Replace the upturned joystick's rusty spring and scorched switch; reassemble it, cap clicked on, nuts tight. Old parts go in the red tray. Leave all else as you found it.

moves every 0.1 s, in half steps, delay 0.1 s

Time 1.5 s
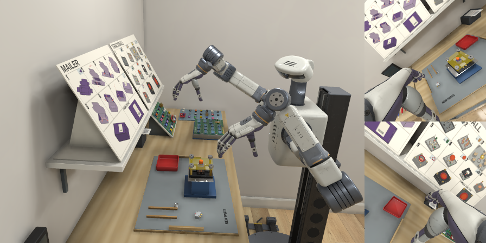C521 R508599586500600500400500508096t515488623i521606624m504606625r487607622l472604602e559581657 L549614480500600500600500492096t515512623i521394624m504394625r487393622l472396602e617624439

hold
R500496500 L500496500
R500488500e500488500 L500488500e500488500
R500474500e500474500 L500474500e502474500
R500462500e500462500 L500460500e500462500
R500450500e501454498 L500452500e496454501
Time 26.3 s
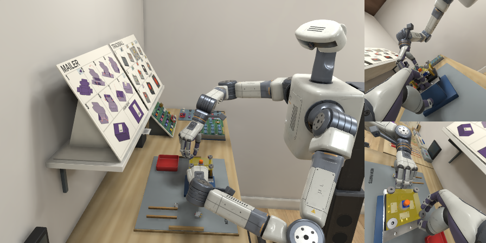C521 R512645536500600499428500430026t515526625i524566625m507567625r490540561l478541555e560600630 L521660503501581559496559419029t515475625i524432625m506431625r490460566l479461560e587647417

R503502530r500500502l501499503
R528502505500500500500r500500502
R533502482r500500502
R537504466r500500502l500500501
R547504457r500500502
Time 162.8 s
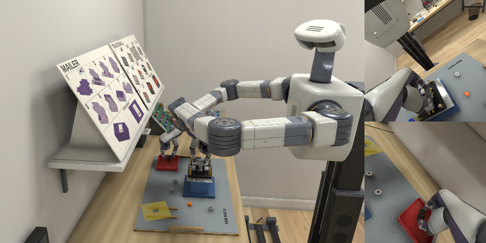C521 R487663567501600500403501474013t515527624i515565625m507545562r490542556l478542551e565601635 L521642518491599492401492507013t515473624i515435625m507455563r490457556l478459551e533589454

L500500500
R499500502500498500500
R499502502
R500512500 L500508500
R500526500 L500518500
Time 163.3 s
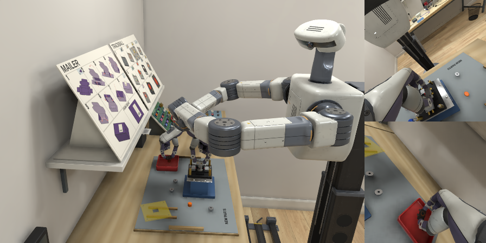C521 R487663566501600500404501473013t515527624i515565625m507545562r490542556l478542551e565601635 L521642518491599492401492507013t515473624i515435625m507455563r490457556l478459551e533589454

R498534500 L500528500
R499534502 L500530500
R500528502e499508496 L500528500
R500524502e500506498 L500522500
R500518500500500502500e500506498 L500512500
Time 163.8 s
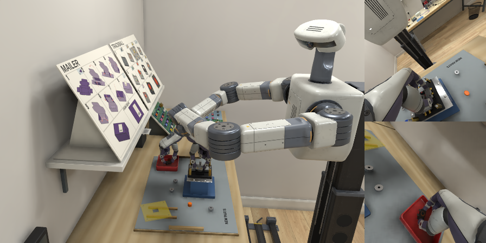C521 R487670567501600500404501473013t515527624i515565625m507545562r490542556l478542551e565604634 L521648518491599492401492507013t515473624i515435625m507455563r490457556l478459551e533592455

R500512500
hold
hold
hold
Rt500507498i501493498 L500508502496502499500
Rt500499500i500499500 L500514502491502496500
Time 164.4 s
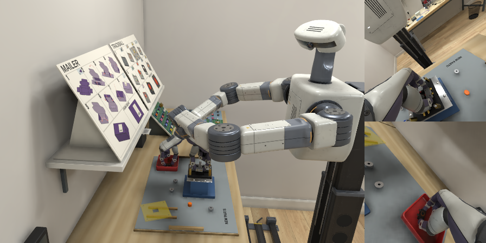C521 R487673567500600500404500473013t515527624i515565625m507545562r490542556l478542551e565605633 L521650518491599492401492507013t515473624i515435625m507455563r490457556l478459551e533593455

Rt500498500i500502500 L501516504
R500498500t500496500i500504500 L500512502
R500488500t500495500i500507500m500499503r500499502l500499501 L502508501
R500474498m500499507r501497503l501498505 L505504503
R500466500t500499500i500503500m500498507r500499506l500499503 L507504504
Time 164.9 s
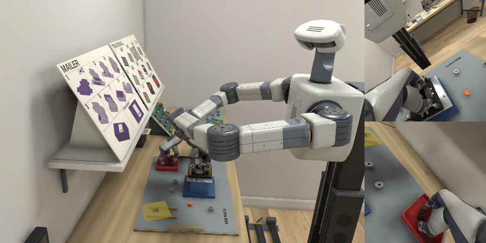C521 R487672567500600500404500473019t515523624i515570626m507544563r490542557l478542551e565605634 L521653518493599488401494508013t515473624i515436625m507455563r490457556l478459551e533595458

R500464500m500500506r500500504l501499505 L508504506502500500500t502484496i502513496
R500476500m499500505r500500503l501499504 L500504502508500490500
Rr500500502 L497502497516500482500
R500500500r500500502l500500502 L497502495513500485500
Rr500500502 L497502497
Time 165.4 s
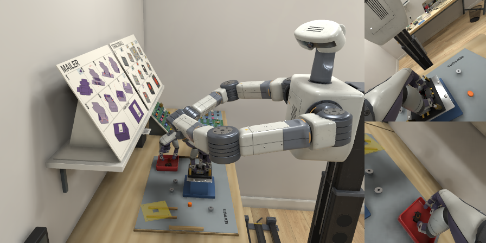C521 R487666567500600500404500473022t515521624i515573626m506543573r490540563l479539558e565602635 L522653518499600493400500508013t516474625i516436625m507455563r490457556l478459551e533597457

Rm500501501r500500502l500500501 L498502499
Rr500500502
hold
hold
hold
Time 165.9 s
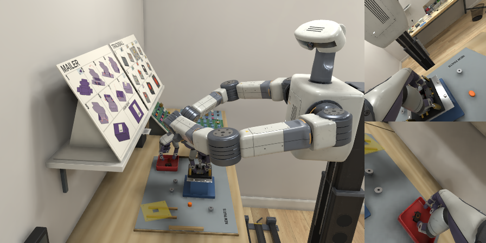C521 R487666567500600500404500473022t515521624i515573626m506544574r490540566l479539559e565602635 L521654518502600495400502508013t516473624i515436625m507455563r490457556l478459551e533598456

hold
Rt500496501i500504501m500500504
Rt500486502i502515502m499501521
Rt500475501i505525500m499522542
Rt501473498i505524498m499555544
Rt501481497i503517497m501553526
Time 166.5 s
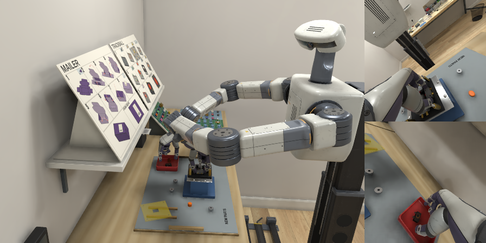C521 R487666567500600500404500473037t514512626i516584628m505543590r490540566l479539559e565602635 L521654518502600495400502508013t516473624i515436625m507455563r490457556l478459551e533598456

Ri504508498m501539506
hold
hold
hold
R506500499500498500500t500515501i500489501m501488500 Lt500491498i501508498
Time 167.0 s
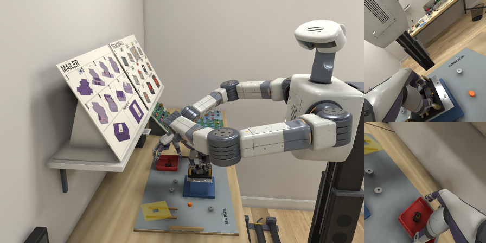C521 R487666567500600500404500473096t515488623i523606624m506605625r490540566l479539559e565602635 L521654518502600495400502508013t516473624i515436625m507455563r490457556l478459551e533598456

R514498497500496500500t500516501i500488501m501487500 Lt500499500i500501500
R521496495500494500500t500513500i500488500m500487500 Lt500502500i500498500
R527494493500494500500t499512500i500489500m500488500 L500500500t500504500i500497500e500490498
R531494492500494500500t499514500i500488500m500488500 L500488500t500504500i500497500
R537494491t500507500i500488500m500488500 L500474500
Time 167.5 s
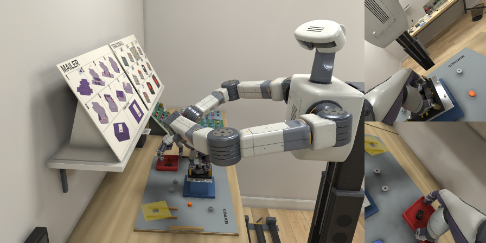C521 R491665566500600500405500469068t515506624i523589625m506589625r490540566l479539559e567602636 L521654518502600495400502508017t515476624i515433625m507455563r490457556l478459551e533597456

R543494489500496498500t500504500i500494500m500495500 L500466500t500501500i500498500m500501504r500501504l500500503e499472494
R547494488500494498500t500503500i500495500m500495500 L500464500m500502507l500501503e497462497
R547494488500494500500 L500476500t500499500i500499500m500502508r500502507l501502506e499472496
R547496490500494500500t500501500i500499500m500499500 Li500499500m500500506l500501504
R541496490t501506499i500496499m500497499r500500499l500500499 Lm500500502r500499503l500500503
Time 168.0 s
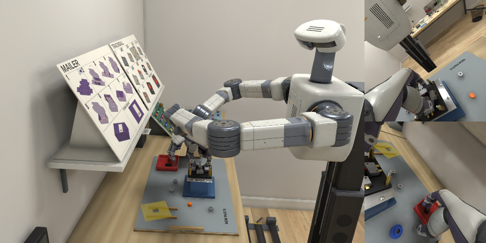C521 R502663563500600500406500465045t515516624i523577625m506576625r490540566l479539559e571601640 L521646518502600495400502508020t515478624i515430625m507457569r490459561l478460554e533590456

R538498488500496500500t500502500i500498500m500499500r500501500l501500500e511496510 Lm500500502r500500502l500500502
R535498491500494500500t500507499i500496499m500496499r500501498l500500499e511494510 Lm500500502r500500502
R533500492500494500500t500498501i500501501m500501501r500500501l500500501e511496510
R529504493500494498500 Lr500501501l500500501
R523506494500494498500 Lr500501501
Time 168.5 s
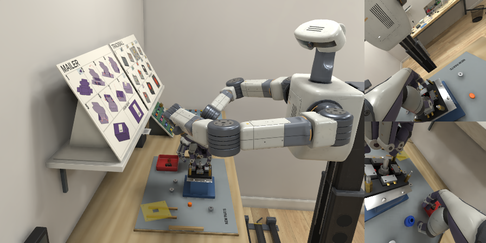C521 R511663561499600500408499461037t515522624i523573625m506574624r490541565l479539559e574601643 L521646518502600495400502508019t515477624i515429626m507457573r490459565l478460558e533590456

R517508496500494500500t500499500i500501500
R512510497500496500500
R506508499
hold
hold
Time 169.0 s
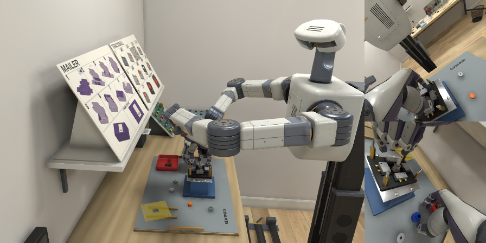C521 R517665560500600500410500457043t515518625i523576626m506576625r490540566l478539560e576602644 L521646518502600495400502508019t515477624i515429626m507457574r490460566l478460559e533590456

hold
R500510498 L500482500500496500500t500497500i500503500
R500522498 L500466498500488500500t500493499i501507499m500500499r500500499l501500499
R500528500 L496468493502470500500t500498500i500502500m500500501r499500500l501501500
R500528500 L495480487502454501500t500493499i500507499m500500499r500500499l501500500
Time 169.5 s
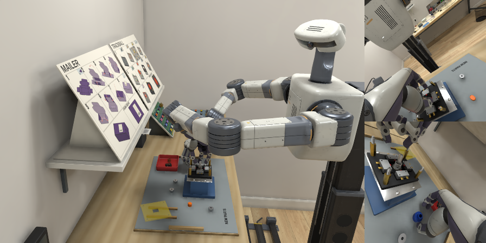C521 R517668559500600500410500457043t515518625i523576626m506576625r490540566l478539560e575603643 L521642518502600496400502501013t516473624i516434625m507457573r490460566l479460559e533588455

R500526500 L493488481500446500500t500499500i500501500m500500501r500500501l500500501e510494442
R500520498 L492490477500444500500t499501500i499499500e515492435
R500514500e500504498 L490492476502444501500e518496432
R500510502 L489496474502444501500e522500431
L489500472502446500500t500501500e526502432
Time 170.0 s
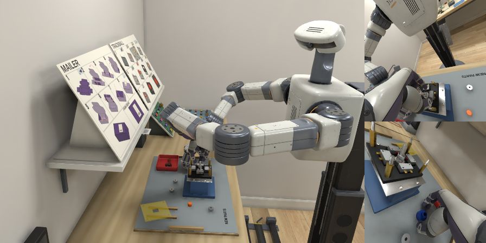C521 R517673559500600500410500457043t515518625i523576626m506576625r490540566l478539560e576606643 L519639513503600498409501458012t515472624i515434625m507457574r490460566l479461560e536587440

L488504470500446500500e529504433
L486506470500444502500e533500432
L488508470500444502500e535498434
L489510472500444500500e535496440
L489514474500446500500
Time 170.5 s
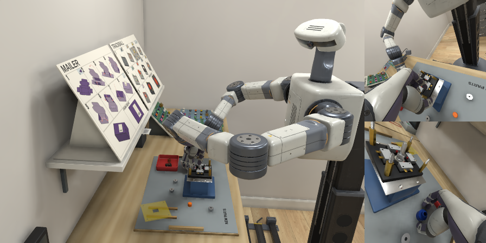C521 R516674559500600500410500457043t515518625i523576626m506576625r490540566l478539560e576606643 L516640505503600500445501416013t515473624i515433625m507457574r490460566l479461560e543587422

L490516476500446502500
L492518477500446502500
L493520479500444502500
L493524479500444502500
L493526481500446502500e529490468
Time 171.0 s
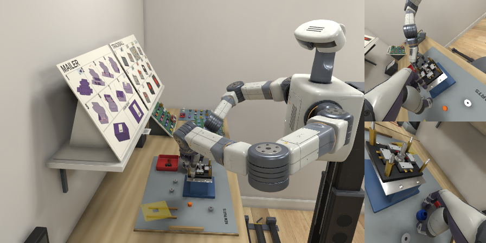C521 R516673559500600500410500457043t515518625i523576626m506576625r490540566l478539560e576606643 L514644499502600501487501401013t515473624i515433625m507457574r490460566l479461560e553587409

L492526485500444500500e523486476
L493526487498444500500
L495528489498444500500
L498526490500444500500
L498526492500446500500
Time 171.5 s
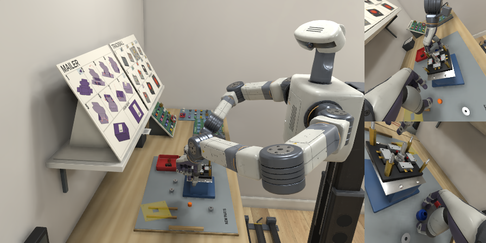C521 R516673559500600500410500457043t515518625i523576626m506576625r490540566l478539560e576606643 L512652495501600500542500409013t515473624i515433625m507457574r490460566l479461560e559585403

L498526492500454502500
L497524495499462502500
L497522497500472500500
L498520499500482500500
L500520498
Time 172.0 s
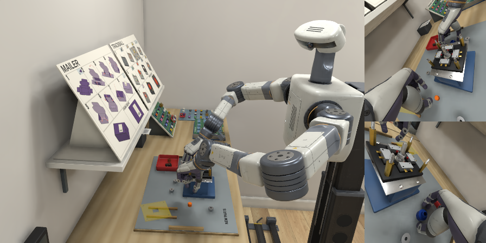C521 R516673559500600500410500457043t515518625i523576626m506576626r490540566l478539560e576606643 L511658494500600501570500429013t515473624i515433625m507457574r490460566l479461560e560588402

L500520498
L500518498
L500516498
L498514499
L500514500e497498503
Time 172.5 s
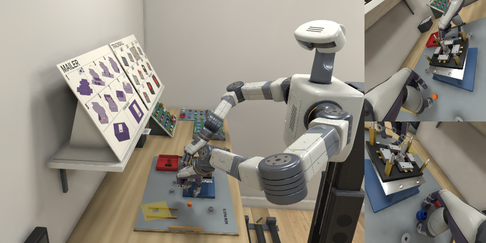C521 R516673559500600500410500457043t515518625i523576626m506576625r490540566l478539560e576606643 L511663493500600500571500430013t515473624i515433625m507457574r490460566l479461560e560591403

L500514500
L500512500
L500508500
hold
hold
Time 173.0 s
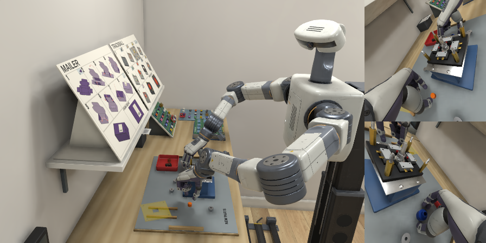C521 R516674559500600500410500457043t515518625i523576626m506576625r490540566l478539560e576606643 L511666493500600500571500430013t515473624i515433625m507457574r490460566l479461560e559592403

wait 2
Rt500506500i500494500m500495500 L500504498
L499508496
Rt500506500i500494500m500494500 L499514496
Rt500505500i500493500m500494500 L500516498
Rt500505500i500494500m500494500 L500522498
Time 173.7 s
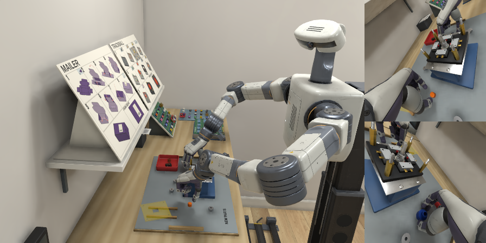C521 R517673559500600500410500457030t515525625i523569626m506570626r490540566l478539560e576606643 L511668493500600500571500430013t515473624i515433625m507457574r490460566l479461560e559592403

Rt500505500i500493500m500494500 L500526500
Rt500501500i500498500m500494500 L500526500
Rt500504499i500497499m500498499r500500499 L500520500
Rt500510497i500496498m500498498r500500497l500500498 L500514500
Rt500509498i500497499l501500497 L500508500
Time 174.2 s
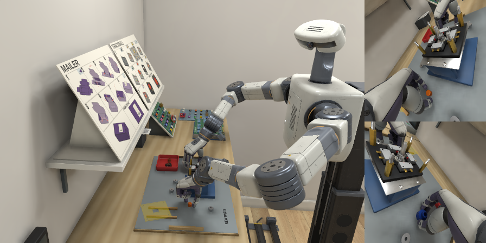C521 R516673559500600500410500457023t515526625i524564626m507564626r490540566l478539560e576606643 L511674493500600500571500430013t515473624i515433625m507457574r490460566l479461560e559596404

Rr500500497 L500504500
Ri499496499r500500497l501500498
Rr500500497l500500498
hold
Rt501507498m500496499r500501498l500500498
R500492500r500501498l500501498
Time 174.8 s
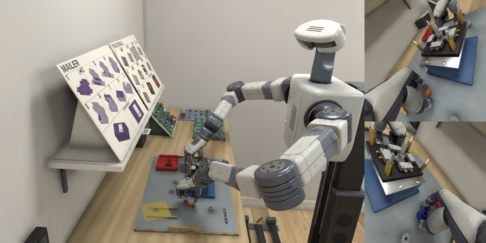C521 R516673559500600500410500457022t515528625i524564626m507565625r490540561l479540555e576606643 L511674493500600500571500430013t515473624i515433625m507457574r490460566l479461560e559596404

R500476500
R500452498500496500500r500501498l500501498
R501430494500492500500
R502412481500488500500
R504402468500488500500e478448495
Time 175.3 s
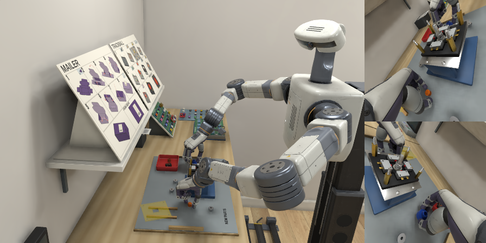C521 R517664559500600500411500455022t515528624i524564626m507565625r490541558l478541552e575602644 L511674493500600500571500430013t515473624i515433625m507457574r490460566l479461560e559596404

R506404451500488500500
R507412436500488500500
R510428423500488498500
R511440413500488498500
R512460408500488500500
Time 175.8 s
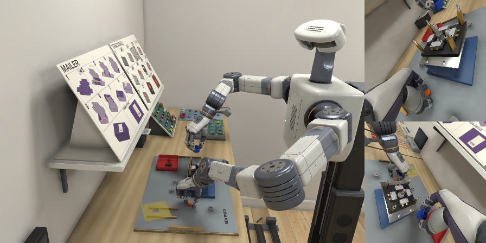C521 R518641545500600500417500445022t515528624i524564626m507565625r490542558l478541552e566591638 L511674493500600500571500430013t515473624i515433625m507457574r490460566l479461560e559596404

R511480413500488500500e448490439
R509502430500488500500e460496448
R507520453500488500500
R502524477498490500500
R502514491t502508499r499501500
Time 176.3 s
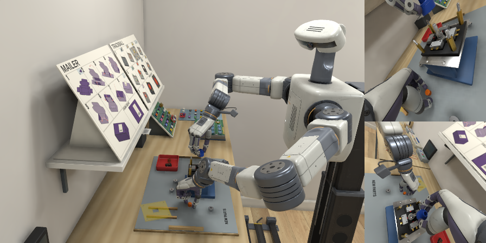C521 R521637525500600500423500436022t515528624i524564626m507565625r490542558l478541552e554590624 L511675492500600500571500430013t515473624i515433625m507457574r490460566l479461560e559596404

hold
hold
hold
Lt500496500i500504500
hold
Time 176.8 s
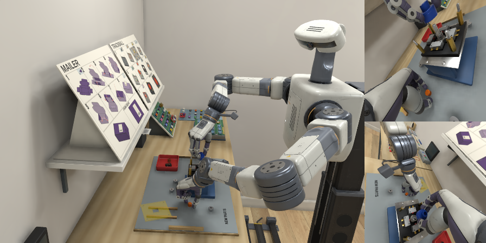C521 R521639524500600499425500434022t516528625i524564626m507565625r490542558l478541552e554591623 L511674493500600500571500430013t515473624i515433625m507457574r490460566l479461560e559596404

Lt500496500i500504500
Lt500496500i500504500
Li500504500
Lt500497500i501505500
Lt500499499i500502499r500500499
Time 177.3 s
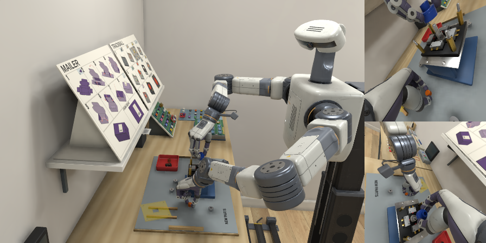C521 R521639524500600499425500434022t516528625i524564626m507565625r490542558l478541552e554591623 L511674493500600500571500430006t515468624i515439625m507457574r490460566l479461560e559596404

Rt500508498 Lt501494498i501506498m500500498r500500497l500500498
Lt501493498m500500497
Li501506498m500500497r500500497l501500497
Lm500500497r500500497
Lm500500497r500500497l501499498
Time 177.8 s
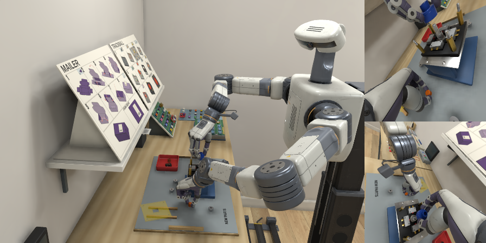C521 R521639524500600499425500434022t516528625i524564626m507565625r490542558l478541552e554591623 L511674493500600500571500430004t515467624i516440625m507457572r490460563l479461557e559596404

Lm500500497r500500497l500500498
hold
R500504500 L500494500m500500497r500499498l500500498
R500510500 L500484500
R500516500 L500472500
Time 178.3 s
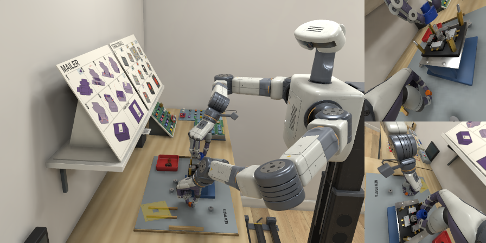C521 R521640524500600499425500434022t516528625i524564626m507565625r490542558l478541552e554591623 L511674493500600500571500430004t515467624i516441625m507456567r490460559l479460554e559596404

R500516500 L500462500m500499498r500499499l500499499
R500518500 L500458500
R500520500 L498460500
R500524500t499507498 L500472500r499499499
R500526500 L500486500
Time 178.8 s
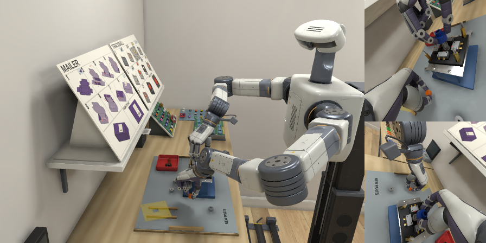C521 R521644524500600499425500434022t516528625i524564626m507565625r490542558l478541552e554594623 L511664493500600500571501430005t515467624i516441625m507455565r490459558l478459553e560592403

R500524500
R500522500
R500516500
R500512500
R500508500
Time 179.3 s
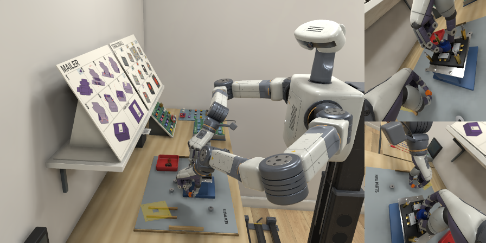C521 R521650524500600499425500434022t515528624i524564626m507565625r490542558l478541552e555597623 L511663493500600500571500430005t515467624i516441625m507455565r490458558l478459553e560591402

hold
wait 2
Rt501504499i500498499m500498499
Rt501500500i500499500m500499500
Rt500498500i500502500m500502500
R500498500t499496500i500504500m500505500
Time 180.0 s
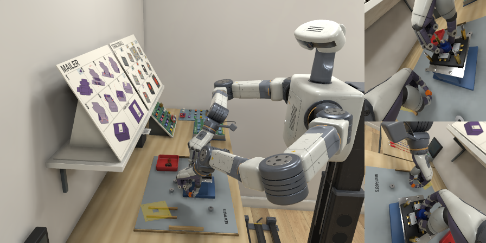C521 R521651524500600499425500434023t515527624i524564625m507565625r490542558l478541552e555598623 L511663493500600500571500430005t515467624i516441625m507455565r490458558l478459553e560591402

R500486500t499494500i500509500m500508500r500500502l500500502
R500472500t500496500i500507500m500506500
R500464500m500503500r501497504l501497503
R502462500i499500500r500498504l501498503e496472499
R500476500502500500500r500498504l501499503
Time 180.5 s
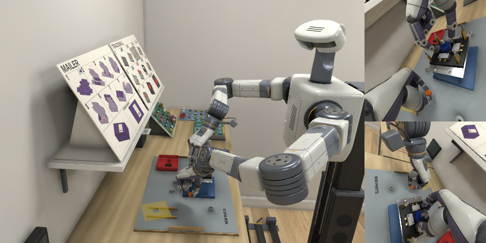C521 R521646524500600499425500434037t515521625i524573626m507573625r490541560l478540555e555596623 L511663493500600500571500430005t515467624i516441625m507455565r490458558l478459553e560591402

R500492500r500500502
R500500500r500500502l500500502
Rr500500502
Rr500500502l500500502
R501492506493490506500
